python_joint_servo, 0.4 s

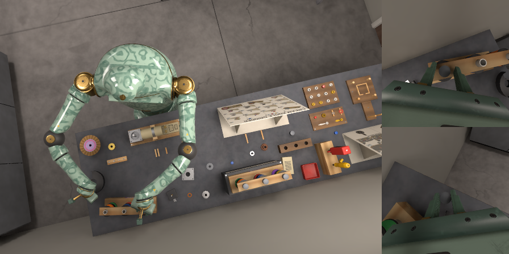R joints 100 32 -102 72 85 -84 -70, 694 -294 47, 43 -31 -85, -60 -80 -2, 26. L joints 106 11 -89 57 100 -77 -129, 724 50 172, 50 -18 -85, -33 -94 0, 43. Torso joints 260. Base. Camera 418 282 1405, -12 0 -99, -4 100 1
right.servo_j([1.739, 0.567, -1.782, 1.253, 1.478, -1.472, -1.226])
right.gripper.move(0.026)
left.servo_j([1.852, 0.193, -1.559, 0.990, 1.749, -1.352, -2.252])
left.gripper.move(0.043)
torso.move(0.260)
base.move(0.000, 0.000, 0.000)

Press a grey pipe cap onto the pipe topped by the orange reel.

right.servo_j([1.842, 0.592, -1.725, 1.372, 1.532, -1.541, -1.320])
right.gripper.move(0.016)
left.servo_j([1.925, 0.279, -1.577, 1.160, 1.802, -1.410, -2.151])
